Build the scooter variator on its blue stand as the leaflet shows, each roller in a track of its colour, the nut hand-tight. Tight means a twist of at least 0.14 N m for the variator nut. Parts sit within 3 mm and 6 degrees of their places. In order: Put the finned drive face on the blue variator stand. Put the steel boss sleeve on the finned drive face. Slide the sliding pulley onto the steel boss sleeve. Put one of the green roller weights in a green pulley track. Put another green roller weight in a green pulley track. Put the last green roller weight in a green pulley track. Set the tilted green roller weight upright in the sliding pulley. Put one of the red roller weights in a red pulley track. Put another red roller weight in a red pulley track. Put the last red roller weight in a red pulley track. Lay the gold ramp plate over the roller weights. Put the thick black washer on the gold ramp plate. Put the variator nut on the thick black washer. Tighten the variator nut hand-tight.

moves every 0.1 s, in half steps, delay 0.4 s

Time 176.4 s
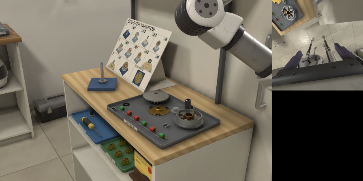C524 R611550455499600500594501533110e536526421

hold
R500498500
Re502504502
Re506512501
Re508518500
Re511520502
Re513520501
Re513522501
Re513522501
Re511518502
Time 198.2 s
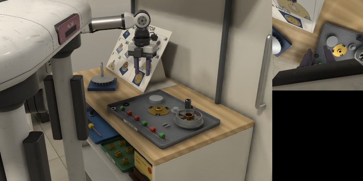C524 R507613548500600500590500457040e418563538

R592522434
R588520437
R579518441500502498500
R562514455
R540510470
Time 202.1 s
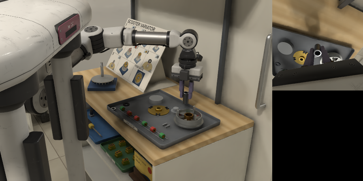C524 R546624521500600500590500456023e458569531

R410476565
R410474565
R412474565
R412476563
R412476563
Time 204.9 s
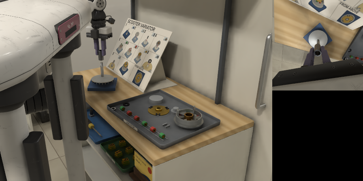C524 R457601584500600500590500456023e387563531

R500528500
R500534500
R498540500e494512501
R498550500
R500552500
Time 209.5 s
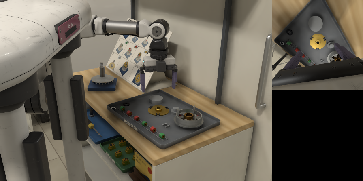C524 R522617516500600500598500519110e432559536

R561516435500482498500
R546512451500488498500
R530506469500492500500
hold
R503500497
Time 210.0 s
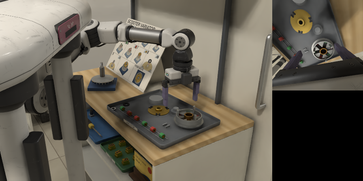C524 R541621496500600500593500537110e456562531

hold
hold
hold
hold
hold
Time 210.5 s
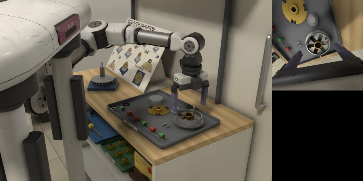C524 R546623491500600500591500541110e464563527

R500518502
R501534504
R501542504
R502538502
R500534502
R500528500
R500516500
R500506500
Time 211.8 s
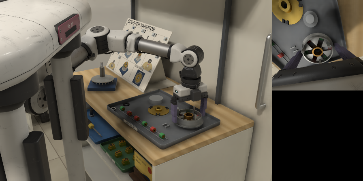C524 R546634491500600500591500541110e465568528

hold
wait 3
R498480502
R495458507500502500500
R483442526500508498500
R466440549500512500500
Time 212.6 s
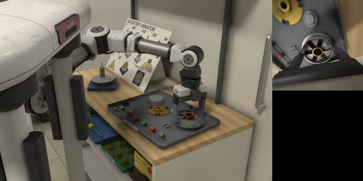C524 R546634491500600500592500540094e465568528

R451450573500512500500
R445464582500510500500
R442474587500510500500
R442476587500512500500
R442476587500512500500
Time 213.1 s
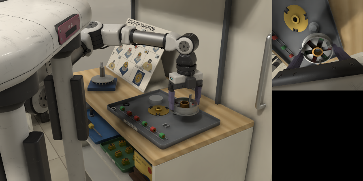C524 R542623498500600500594500535094e459564530

R442476587500512500500
R442476587502512502500
R442476587502512502500
R442476587500510500500
R440476587500510500500
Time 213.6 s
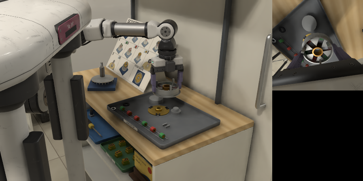C524 R527616520501600499597500525094e440563536

R442476587500512500500
R442476587502512500500
R442478587502510500500
R441476585502510500500
R441476585500512500500
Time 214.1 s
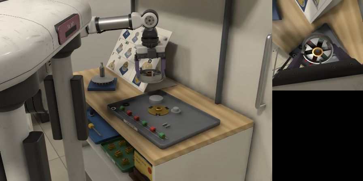C524 R511610543500600499599500515094e423563538

R441476585500512502500
R445478582500510502500
R449480575502510500500
R462484558502508500500
R474488539
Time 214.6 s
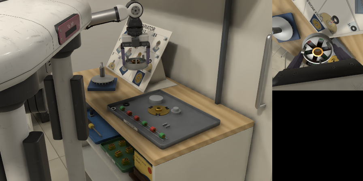C524 R496605565500600499600500505094e413564538

R488494519500502500500
hold
hold
hold
hold
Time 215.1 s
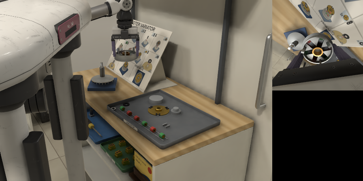C524 R486601580500600500600500498094e410563537

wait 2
R478498501
R452498505
R422498509
R406498511
R402502510500500502500
R410504508
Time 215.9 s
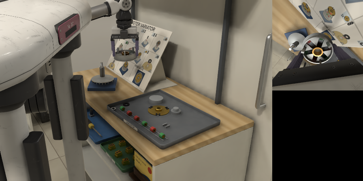C524 R485601580500600500600500498094e408564537

R434510507
R460518505500500500500
R484530502
R496536501
R500534500
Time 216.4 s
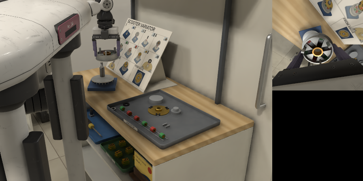C524 R462602582500600500600500498094e391565533

R500528500
R500526500
R500530500
R500540500
R500548500
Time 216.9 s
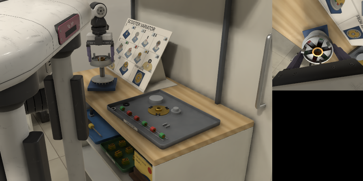C524 R457609583500600500600500497094e385569532

R500540500
R500526500
R500512500
hold
R500502500
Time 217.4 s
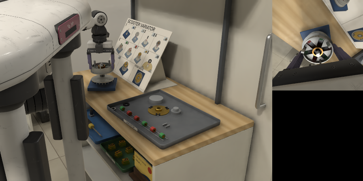C524 R457619583500600500600500498094e384574533

hold
R500498500
hold
hold
hold
R500500500500500500511
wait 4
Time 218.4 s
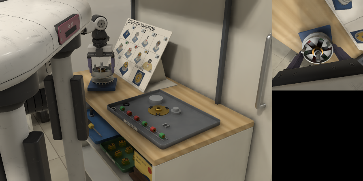C524 R457622583500600500600500497094e384575533

R500486500
R500466500
R500438498500502500500
R501418496500506500460
R512424471500518500460
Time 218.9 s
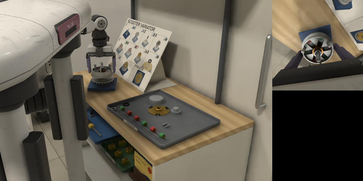C524 R457622583500600500600500497105e384575533

R527448438500532500460
R536478416500536500500
R540498407500534500460
R542514404500534500460e497494497
R542522404500538500460e501480494
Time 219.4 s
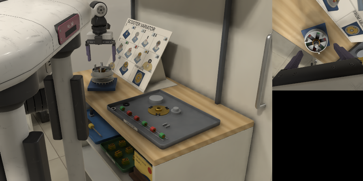C524 R459606579500600500599500489105e385568532

R538532407498540500465e503486497
R537542412498538500500
R538550414498532500500
R538552415500530500500
R536554416500530498500
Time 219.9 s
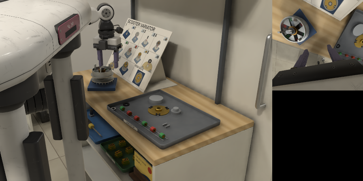C524 R469607556500600501590500457056e384565530

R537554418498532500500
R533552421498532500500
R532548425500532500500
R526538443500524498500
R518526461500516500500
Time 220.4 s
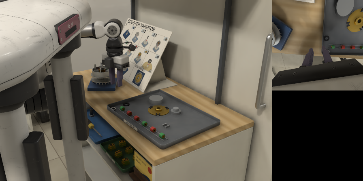C524 R479620534500600501574500433030e388568533

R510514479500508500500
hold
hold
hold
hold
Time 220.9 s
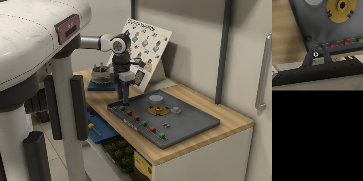C524 R485630519500600501558501419030e397573537

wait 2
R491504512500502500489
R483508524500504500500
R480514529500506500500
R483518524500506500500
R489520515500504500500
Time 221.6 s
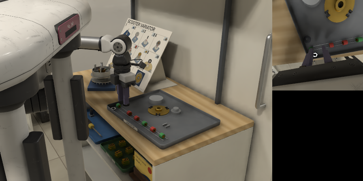C524 R486630519500600500558500418030e398573537

R495520505
hold
R500506500500500500500
R500500500
R500500500500500500488
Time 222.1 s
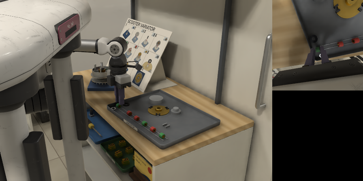C524 R482634524500600500554500416019e392576536

hold
hold
hold
hold
hold
hold
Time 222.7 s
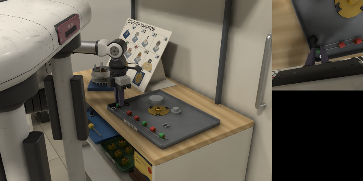C524 R481635524500600500554500416014e392577536

hold
R500484500500498500500
R498466502500490500500
R495452513500472500500
R490448527500456500500
R480446550500448500500
R474444567498446500500
R471446578498444500500
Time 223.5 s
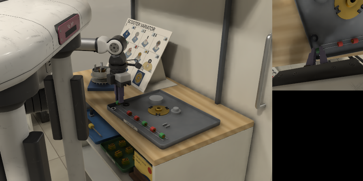C524 R481631524500600500558500419013e392575536

R469452579500442500500
R469454581502444500500
R469454581500444500500
R468454583500444500500
R468460583500444500500
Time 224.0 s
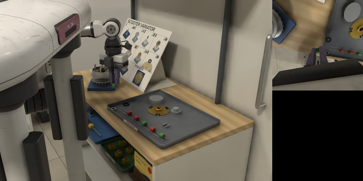C524 R475617540500600499589500455013e387567532

R471468578500444500500
R473480572500442500500
R473490570500444502500
R473494570502450502500
R476498559502462500500
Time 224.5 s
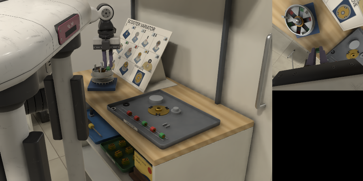C524 R467606560500600499600500503013e384561529

R485498540502474500500
R492500520500486500500
hold
hold
R500500500
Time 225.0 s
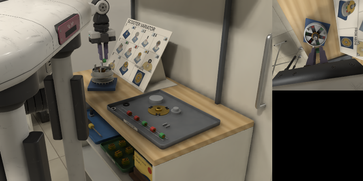C524 R460604577500600500590500545013e386558528

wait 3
R500514500
R498528500
R498536500
R500532500
R500530500
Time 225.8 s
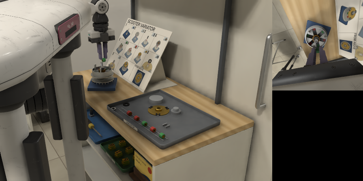C524 R460604579500600500588500548013e386558529

R500528500
R500528500
R500526500
R498522502
R498516502
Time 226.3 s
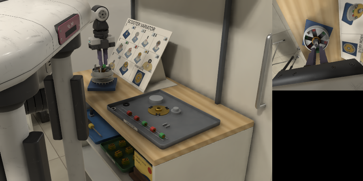C524 R460612579500600500588500548013e385562530

R498510502
hold
hold
hold
R498502502500500500510
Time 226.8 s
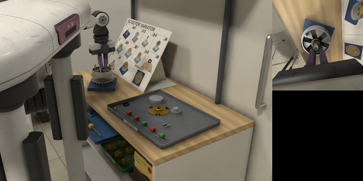C524 R460617579500600500588500548013e384565530

R498502502500500500503
R498490502
R498470502
R503444495502492500517
R510428479500478500500
R521442458500462500500
R532480433498452500500e502476491
R540512413498450500500e498498498
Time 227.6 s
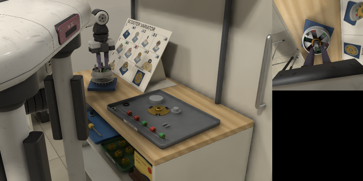C524 R459614579500600500588500548018e384564530

R544524406500456500500e500500500
R546528403500458500500e506510507
R546528403498456500500e513518513
R546528405498454500500e519508512
R546530405498454500500e526508515
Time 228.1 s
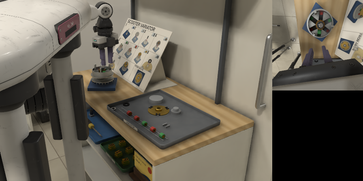C524 R467607564500600500565500576030e385557528

R544528404498452498500e531514518
R546528403498452498500e537506516
R546528405500452500500e546510520
R546528403500452500500e554514523
R546528403498452498500
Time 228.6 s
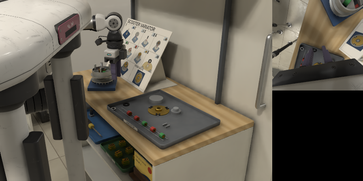C524 R479614539499600500531500595030e389559530

R544528406498452500500e566490512
R544528406498452500500e577506515
R546530403498452500500e584512516
R544528406498454498500e589498504
R541526411500456500500e589506504
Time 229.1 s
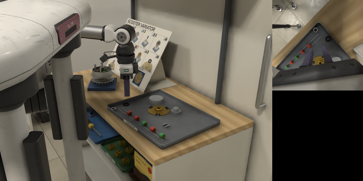C524 R490621515500600500489500599030e401561535

R535522427500462500500e579520505
R527516447500474500500e557520506
R516510470500484498500e533506499
hold
hold
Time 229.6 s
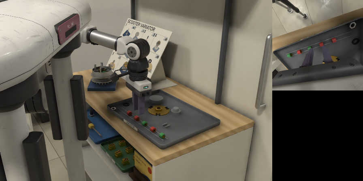C524 R502628491499600500451499587030e423561537

hold
hold
hold
hold
hold
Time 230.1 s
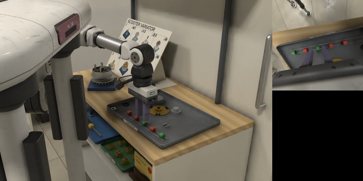C524 R505630486500600500442500582030e431563538

R500512498
R502522498
R502526500
R500522502
R500514500
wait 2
R500500500500500500477
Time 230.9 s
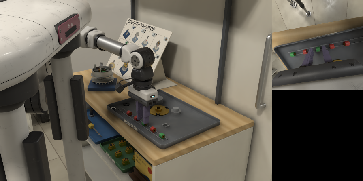C524 R505633486500600500442500582030e432564538

hold
hold
hold
hold
hold
hold
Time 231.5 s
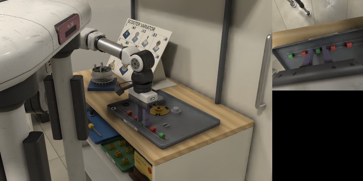C524 R505635486500600500443500582024e432565538

hold
R500480502
R495458507500496500500
R485444534500492500500
R471446564500490502500
R464456584498490502500
R460466593500490500500
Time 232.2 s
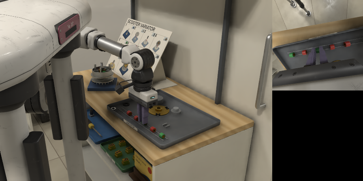C524 R505633486500600500442500582013e432565538

R459470598500490500500
R457472598500490500500
R457472598500488502500e430510491
R457474600502488500500
R457472600502490500500
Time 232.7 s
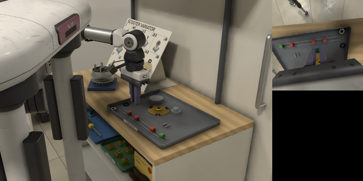C524 R497621504500600500435500576013e415561537

R457472598502490502500
R459472598500490502500
R459474598500488500500
R459474598500488500500
R457474598502490500500
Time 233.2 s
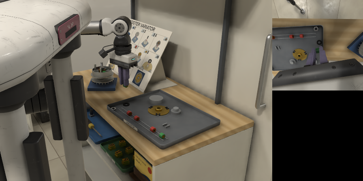C524 R485614529501600500429501570013e397563535

R457474598502490500500
R457478600502490500500
R457484600500488502500
R457490600500488502500
R460494597502488500500
